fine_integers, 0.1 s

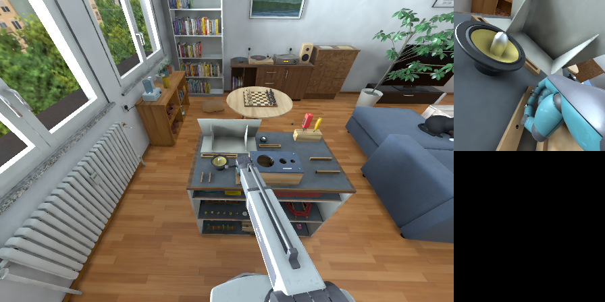R 740 112 35, -1 -1 -100, 100 -1 -1, 0, tips 18 38 104, 20 54 103, 7 33 81, -9 30 73, -17 31 64. Base. Camera 36 173 879, 73 2 -69, 2 -100 0
73976,11241,3504,22266,22093,-202,0,1790,3811,10384,2028,5443,10282,661,3289,8062,-871,2980,7283,-1685,3131,6367,0,0,0

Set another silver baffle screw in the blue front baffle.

73998,11229,3673,22265,22093,-208,33,1828,4182,10160,2053,5124,10095,661,3191,7665,-872,2880,6886,-1625,3040,6121,-3,-1,0
